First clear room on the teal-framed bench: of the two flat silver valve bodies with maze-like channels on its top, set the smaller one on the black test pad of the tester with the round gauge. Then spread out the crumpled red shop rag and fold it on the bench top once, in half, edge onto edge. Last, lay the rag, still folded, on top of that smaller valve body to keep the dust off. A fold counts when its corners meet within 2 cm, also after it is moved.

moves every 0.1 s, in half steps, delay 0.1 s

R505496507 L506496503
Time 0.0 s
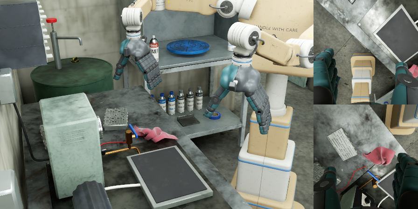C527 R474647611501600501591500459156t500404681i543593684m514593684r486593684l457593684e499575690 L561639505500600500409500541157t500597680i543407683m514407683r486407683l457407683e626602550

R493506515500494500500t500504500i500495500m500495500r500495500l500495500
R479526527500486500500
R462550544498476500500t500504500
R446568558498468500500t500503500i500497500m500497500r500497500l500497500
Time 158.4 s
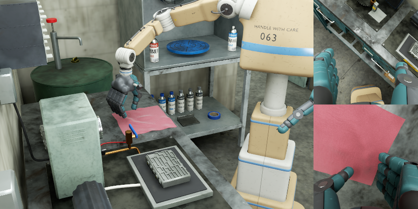C527 R459698640496600499429496430063t500454680i543543684m514543684r486543684l457543684e509604703 L619651486459582460414479546157t500597680i543407683m514407683r486407683l457407683e684652560

R542490505501434506500t500507499i500497499m500497499r500497499l500497499
R542490505503434507500t500499500i500499500m500499500r500499500l500499500
R539492507505434507500t500499500
R539494507505434507500
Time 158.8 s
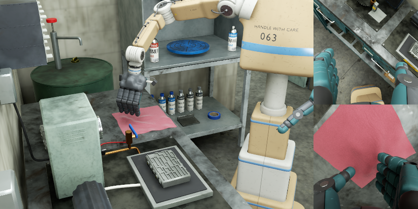C527 R468696641492600497472495404057t500457680i543541683m514541683r486541683l457541683e510595708 L618651486459582460414479546157t500597680i543407683m514407683r486407683l457407683e684652560

R539496507505436507500
R539496507507436507500
R539496507507436509500
R541496507507434509500
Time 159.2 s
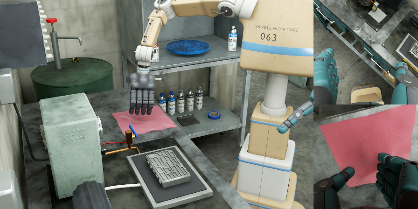C527 R476696642487599497521499402059t500456680i543541683m514541683r486541683l457541683e510590711 L618651486459582460414479546157t500597680i543407683m514407683r486407683l457407683e684652560

R541498507507434509500
R539498507507436507500
R541500507509436510500
R545502510510436512500
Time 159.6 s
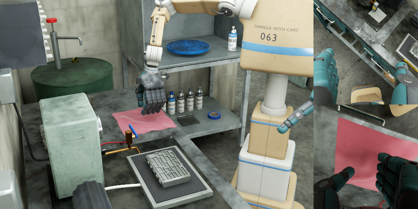C527 R484697643483598494565506424059t500456680i543541683m514541683r486541683l457541683e512586713 L619651486459582460414479546157t500597680i543407683m514407683r486407683l457407683e684652560

R547502510512436512500
R545502508512438512500
R543504507512438512500
R541504509512438512500
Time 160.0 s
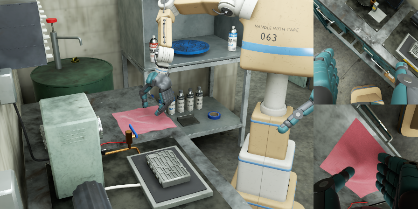C527 R493698645477597493591518464059t500456680i543541684m514541683r486541683l457541684e516589718 L619651486459582460414479546157t500597680i543407683m514407683r486407683l457407683e684652560

R539504509512438512500
R537506508511442510500
R541512509511448510500
R547516512511456510500
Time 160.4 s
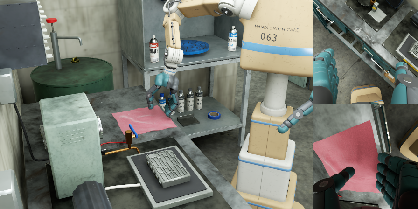C527 R501700646473596490596528509059t500456680i543541684m514541684r486541684l457541684e522595724 L619651486459582460414479546157t500597680i543407683m514407683r486407683l457407683e684652560

R543516511509466508500
R531512509507474505500
R516506503506486503500
R506500501502496500500
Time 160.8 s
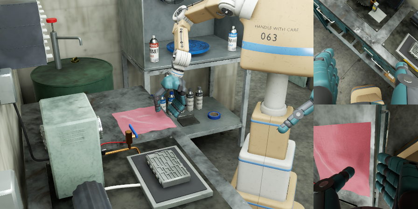C527 R508703648471595489589531533059t500456680i543541684m514541684r486541684l457541684e535607730 L619651486459582460414479546157t500597680i543407683m514407683r486407683l457407683e684652560

hold
hold
R502510502
R501524504
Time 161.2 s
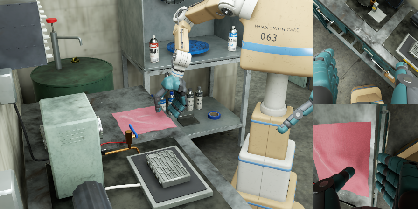C527 R508704648471595489589531534059t500456680i543541684m514541684r486541684l457541684e536609730 L618651486459582460414479546157t500597680i543407683m514407683r486407683l457407683e683652560

R503530505
R503526505500500502500
R502514502
hold
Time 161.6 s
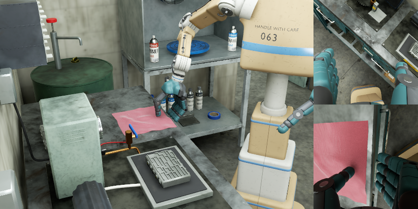C527 R508711648470595489589532534059t500456680i543541684m514541684r486541684l457541684e544618731 L619651486459582460414479546157t500597680i543407683m514407683r486407683l457407683e684652560

hold
hold
hold
R504498501
R504500501t500502500i500497500m500497500r500497500l500497500
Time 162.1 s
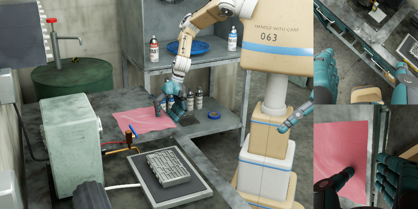C527 R508711648470595489589532534059t500456680i543541684m514541684r486541684l457541684e544618731 L618651486459582460414479546157t500597680i543407683m514407683r486407683l457407683e684652560

R506502503500498502500t500505500i500498500m500498500r500498500l500498500
R508504503497498504500t500502500i500498500m500498500r500498500l500498500
R512504504497500504500t500501500
R511504506499502506500t500509498i500496499m500496499r500496499l500496499
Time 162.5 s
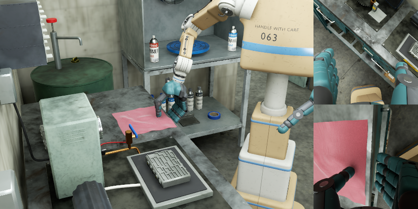C527 R509711648468594487588534534057t500456680i543539684m514539684r486539684l457539684e547619731 L619651486459582460414479546157t500597680i543407683m514407683r486407683l457407683e683652560

R511502506499502506500t500500501i500498500m500498500r500498500l500498500
R511500508497500506500t500499500i500495500m500495500r500495500l500495500
R511500508497500506500
R511500506497500508500t500499500i500496500m500496500r500496500l500496500
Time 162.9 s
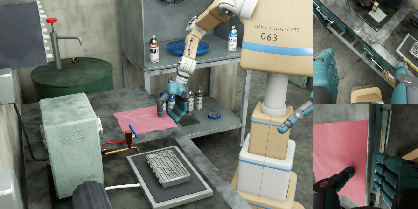C527 R510711649464592486586539533053t500457680i543536683m514536683r486536683l457536683e554622733 L618651486459582460414479546157t500597680i543407683m514407683r486407683l457407683e683652560

R512500504496500510500i500495500m500495500r500495500l500495500
R510498504496500510500
R510496502496500512500i500496500m500496500r500496500l500496500
R510498504496500512500i500496500m500496500r500496500l500496500
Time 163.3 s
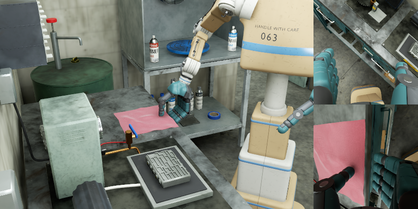C527 R512712650458589483583545532049t500456680i543531683m514531683r486531683l457531683e563625734 L619651486459582460414479546157t500597680i543407683m514407683r486407683l457407683e683652560

R510498504i500496500m500496500r500496500l500496500
R508494503i500496500m500496500r500496500l500496500
R504492501500500498500i500496500m500496500r500496500l500496500
R502492502503500494500i500496500m500496500r500496500l500496500
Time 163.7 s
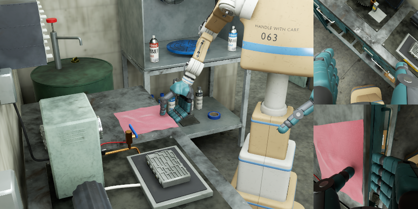C527 R513711650455587482581549531044t500456680i543526683m514526683r486526683l457526683e569627735 L619651486459582460414479546157t500597680i543407683m514407683r486407683l457407683e683652560

R502492502504500490500i500496500m500496500r500496500l500496500
R502492500504500488500i500494500m500494500r500494500l500494500
R502490500504500487500i500496500m500496500r500496500l500496500
R502490500507500483500i500496500m500496500r500496500l500496500
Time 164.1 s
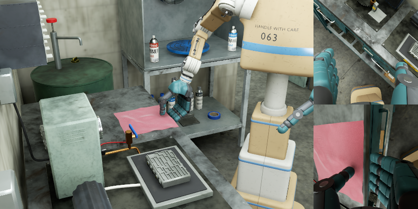C527 R513710650462591485585541533038t500456680i543520683m514520683r486520683l457520683e559623735 L618651486459582460414479546157t500597680i543407683m514407683r486407683l457407683e683652560

R500490500507500481500i500496500m500496500r500496500l500496500
R498490498507500481500i500496500m500496500r500496500l500496500
R498492500506500487500i500496500m500496500r500496500l500496500
Ri500496500m500496500r500496500l500496500
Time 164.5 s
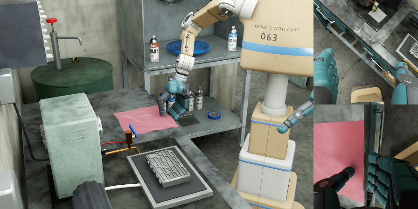C527 R513709650473596489589529534034t500456680i543516683m514516683r486516683l457516683e547617733 L618651486459582460414479546157t500597680i543407683m514407683r486407683l457407683e683652560

R504496503i500496500m500496500r500496500l500496500
Ri500496500m500496500r500496500l500496500
Ri500496500m500496500r500496500l500496500
Ri500496500m500496500r500496500l500496500
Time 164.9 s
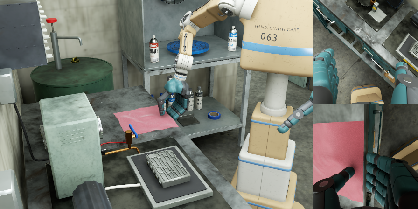C527 R513709650474596490590528535030t500456680i543512683m514512683r486512683l457512683e544616732 L619651486459582460414479546157t500597680i543407683m514407683r486407683l457407683e684652560

Rt500502500i500501500m500501500r500501500l500501500
Rt500512498i500497499m500497499r500497499l500497499
Rt500505500i500498500m500498500r500498500l500498500
Rt500504500
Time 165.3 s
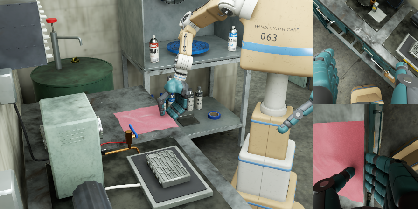C527 R513709650474596490590528535023t500460680i543509683m514509683r486509683l457509683e544616732 L618651486459582460414479546157t500597680i543407683m514407683r486407683l457407683e684652560

Rt500503501
Rt500504501
hold
Rt500504500
Rt500505500
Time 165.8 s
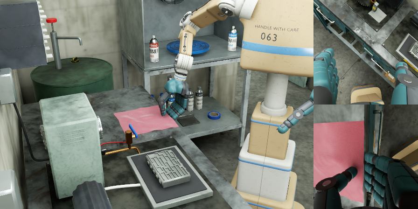C527 R513709650474596490590528535017t500465680i543508683m514508683r486508683l457508683e544616732 L619651486459582460414479546157t500597680i543407683m514407683r486407683l457407683e684652560

Rt500505500m500498500r500498500l500498500
Rt500505500m500496500r500496500l500496500
Rt500505500
Rt500505500i500501500m500501500r500499500l500496500
Rt500505500l500499500
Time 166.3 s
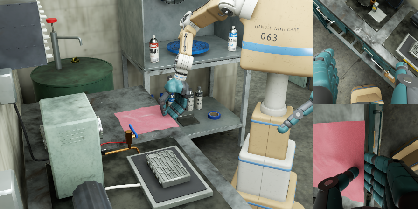C527 R513709650474596490590528534012t500469680i543507684m514507684r486507684l457507684e544616732 L619651486459582460414479546157t500597680i543407683m514407683r486407683l457407683e683652560

Rt500505500r500501500
R502498502t500508500i500509499m500509499r500509499l500514500
R510494504497500504500t500502500i500519499m500519499r500519499l500518500
R515490507497500506500t500495499i500525499m500525499r500524499l500516499
R512492504499500506500t500486500i500522500m500522500r500521500l500517500
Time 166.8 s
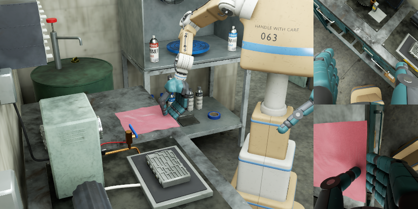C527 R513708650473596489589529534015t500474681i543515683m514515683r486515683l457515683e545615733 L618651486459582460414479546157t500597680i543407683m514407683r486407683l457407683e683652560

R502496500t500487500i500514500m500514500l500513500
Rt500491500
R496498499i500503500m500503500l500503500
R496500499498500502500
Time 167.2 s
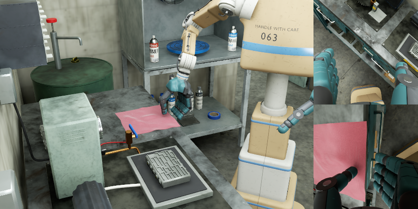C527 R514708650470595489588532534047t500463681i543535683m514535683r486535683l457535683e548617734 L619651486459582460414479546157t500597680i543407683m514407683r486407683l457407683e684652560

R498500500
R500498500
R498498500499500504500
R498498500
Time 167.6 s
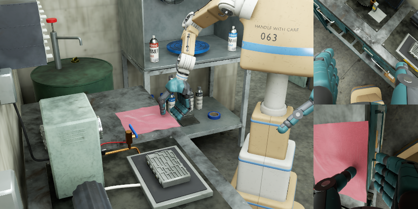C527 R513708650470595488588533534049t500461680i543536683m514536683r486536683l457536683e548617734 L618651486459582460414479546157t500597680i543407683m514407683r486407683l457407683e683652560

R500498500497500504500
R498498498497500506500
hold
R498498500499500504500
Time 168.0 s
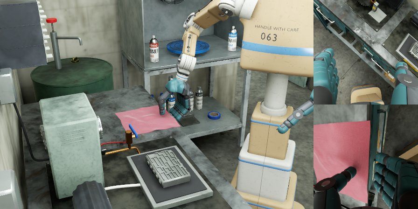C527 R512709650467593487587536533049t500461680i543536683m514536683r486536683l457536683e551618734 L618651486459582460414479546157t500597680i543407683m514407683r486407683l457407683e684652560

R498498500499500504500
R498498500497500506500
R500498500
R500498500499500504500
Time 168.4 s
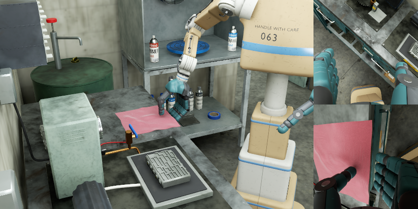C527 R511709649464592486586539533049t500461680i543536683m514536683r486536683l457536683e553620734 L618651486459582460414479546157t500597680i543407683m514407683r486407683l457407683e683652560

R498498500499500504500
R498498500499500504500
R500500500
R500506500
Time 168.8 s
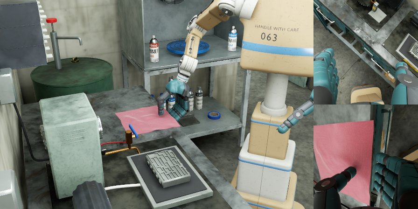C527 R510709649462591485585541533049t500461680i543536683m514536683r486536683l457536683e555621734 L618651486459582460414479546157t500597680i543407683m514407683r486407683l457407683e683652560

R502510500
R502506500
hold
hold
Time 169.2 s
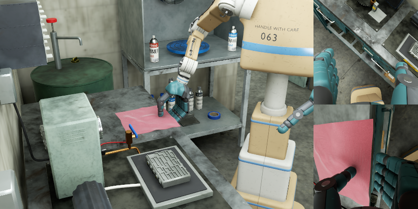C527 R510711649461591485585542533050t500461680i543536683m514536683r486536683l457536683e557624733 L619651486459582460414479546157t500597680i543407683m514407683r486407683l457407683e683652560

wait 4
R502500500
R502500502498500502500
R504502503t500502500i500497500m500497500r500497500l500497500
R506502503500500502500t500506499i500498500m500498500r500498500l500498500
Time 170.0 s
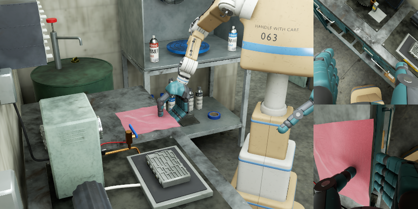C527 R510711649461591485585542533050t500461680i543536683m514536683r486536683l457536683e557624733 L618651486459582460414479546157t500597680i543407683m514407683r486407683l457407683e683652560

R510502504500500502500t500501500i500498500m500498500r500498500l500498500
R509502506499502504500t500503500
R511502506t500510498i500496499m500496499r500496499l500496499
R511502506498500502500t500499500i500498500m500498500r500498500l500498500
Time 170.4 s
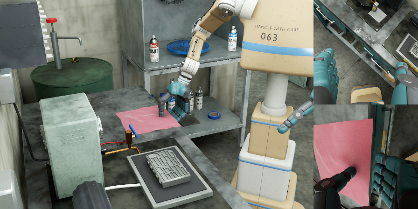C527 R511712649458589484584545532047t500461680i543534683m514534683r486534683l457534683e562625734 L619651486459582460414479546157t500597680i543407683m514407683r486407683l457407683e683652560

R509500506498500502500t500499500i500496500m500496500r500496500l500496500
R509502506500500502500i500496501m500496501r500496501l500496501
R510502504499500504500
R512500504i500496500m500496500r500496500l500496500
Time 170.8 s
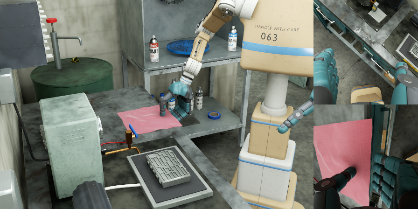C527 R512712650456588483583547531044t500460680i543530683m514530683r486530683l457530683e566626734 L618651486459582460414479546157t500597680i543407683m514407683r486407683l457407683e683652560

R512500504500500502500i500495500m500495500r500495500l500495500
R510500504500500502500t500500501i500495500m500495500r500495500l500495500
R510500504t500500501i500495500m500495500r500495500l500495500
R510500504500500502500t500501500i500495500m500495500r500495500l500495500
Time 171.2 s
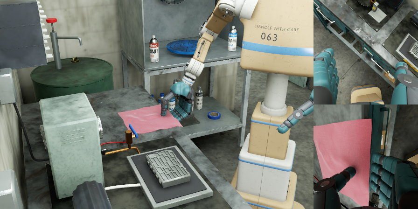C527 R514712650454587482581549531040t500458681i543524684m514524684r486524684l457524684e573628735 L619651486459582460414479546157t500597680i543407683m514407683r486407683l457407683e683652560

R509500506t500501500i500495500m500495500r500495500l500495500
R511498506i500495500m500495500r500495500l500495500
R511498506500500500500i500495500m500495500r500495500l500495500
R510500504i500495500m500495500r500495500l500495500
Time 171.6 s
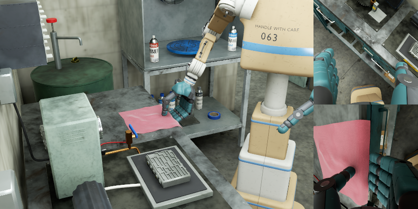C527 R515712651453587482581550531036t500458681i543519684m514519684r486519684l457519684e575628735 L619651486459582460414479546157t500597680i543407683m514407683r486407683l457407683e683652560

R510500504i500495500m500495500r500495500l500495500
R510500504i500495500m500495500r500495500l500495500
R510500504i500495500m500495500r500495500l500495500
Ri500495500m500495500r500495500l500495500
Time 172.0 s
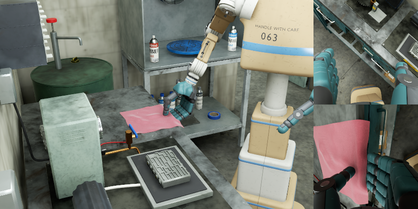C527 R517712652453586482581550531030t500457681i543513684m514513684r486513684l457513684e579628735 L619651486459582460414479546157t500597680i543407683m514407683r486407683l457407683e683652560

R504500503i500495500m500495500r500495500l500495500
Ri500495500m500495500r500495500l500495500
Ri500495500m500495500r500495500l500495500
Rt500507499i500498499m500498499r500498499l500498499
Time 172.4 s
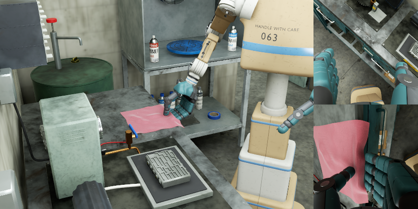C527 R517712652453586482581551531025t500457681i543508684m514508684r486508684l457508684e579628735 L619651486459582460414479546157t500597680i543407683m514407683r486407683l457407683e683652560

Rt500519495i500494497m500494497r500494497l500494497
Rt500529491i500490495m500490495r500490495l500490495
Rt500530490i500490495m500490495r500490495l500490495
Rt500525492i500491497m500491497r500491497l500491497
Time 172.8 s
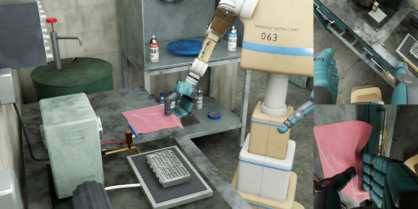C527 R517712651452586481580551531004t500469678i543500680m514500680r486500680l457500680e579628735 L619651486459582460414479546157t500597680i543407683m514407683r486407683l457407683e683652560

R503508507500502498500t500519494i500494498m500494498r500494498l500494498
hold
Rt500518494
hold
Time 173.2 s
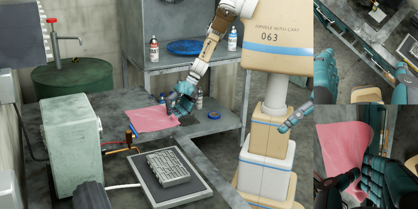C527 R517711651452585481580552530000t500474676i543496680m514496680r486496680l457496680e580628735 L619651486459582460414479546157t500597680i543407683m514407683r486407683l457407683e683652560

Rt500519494
hold
hold
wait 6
R498500502
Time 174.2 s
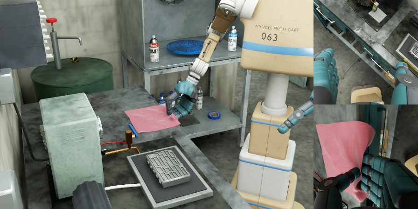C527 R517711651451585481580552530000t500474676i543497680m514497680r486497680l457497680e580628735 L619651486459582460414479546157t500597680i543407683m514407683r486407683l457407683e683652560

R495500503503502492500
R493500503506500489500
R495498503506500487500t500519494
R494496501506500489500
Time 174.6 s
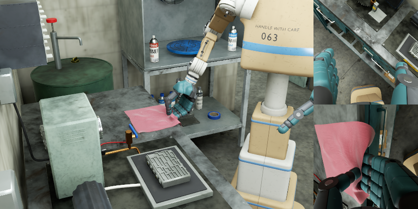C527 R517711651454587482582549531000t500475676i543497680m514497680r486497680l457497680e575627735 L619651486459582460414479546157t500597680i543407683m514407683r486407683l457407683e683652560

R494494501504500490500
R496494501504500490500
R498492500504502490500
R500492500503500492500
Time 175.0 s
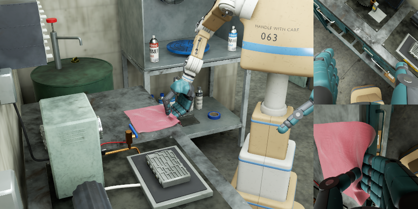C527 R515710651461591485585541532000t500476677i543498680m514498681r486498681l457498680e562623736 L618651486459582460414479546157t500597680i543407683m514407683r486407683l457407683e683652560

R500492498501500494500
R502494500501500496500t500519493
R502494500
hold
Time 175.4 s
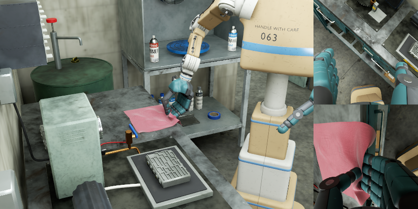C527 R515709651465593486587538533000t500476677i543498681m514498681r486498681l457498681e558621735 L618651486459582460414479546157t500597680i543407683m514407683r486407683l457407683e683652560

hold
hold
hold
R504484501
R504472501
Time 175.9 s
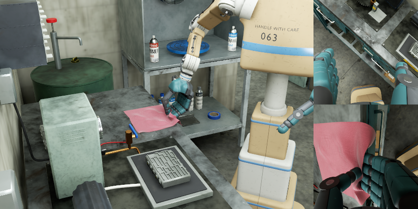C527 R515709651465593486587538533000t500476677i543498681m514498681r486498681l457498681e557621735 L619651486459582460414479546157t500597680i543407683m514407683r486407683l457407683e683652560

R502466500
R498466500502498500500
R492462497
R488460496500500498500
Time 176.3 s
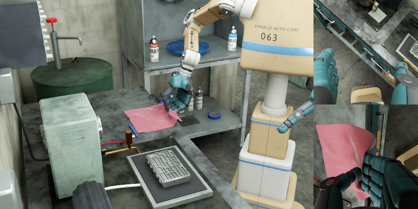C527 R515702651465593487586537534000t500476677i543498681m514498681r486498681l457498681e550614736 L618651486459582460414479546157t500597680i543407683m514407683r486407683l457407683e683652560

R485462495
R485468495500500498500
R492478497
hold
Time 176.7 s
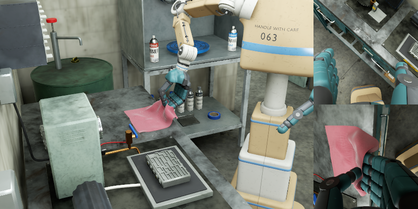C527 R511695649467593487587536534000t500476677i543498681m514498681r486498681l457498681e531596731 L618651486459582460414479546157t500597680i543407683m514407683r486407683l457407683e684652560

R502496500
hold
hold
hold
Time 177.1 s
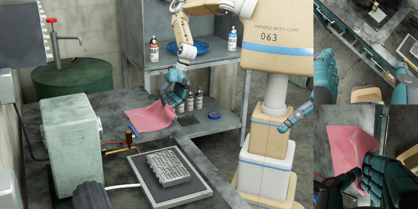C527 R511695649467593487587536534000t500476677i543498681m514498681r486498681l457498681e531596731 L619651486459582460414479546157t500597680i543407683m514407683r486407683l457407683e684652560

hold
hold
hold
hold
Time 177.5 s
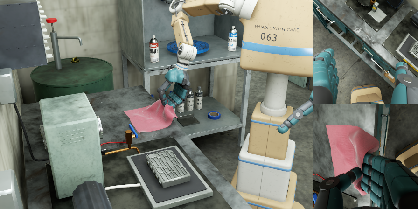C527 R511695649467593487587536534000t500476677i543498681m514498681r486498681l457498681e531596731 L618651486459582460414479546157t500597680i543407683m514407683r486407683l457407683e684652560

hold
R483486495498500510500
R460478487495500517500
R448476481496500513500
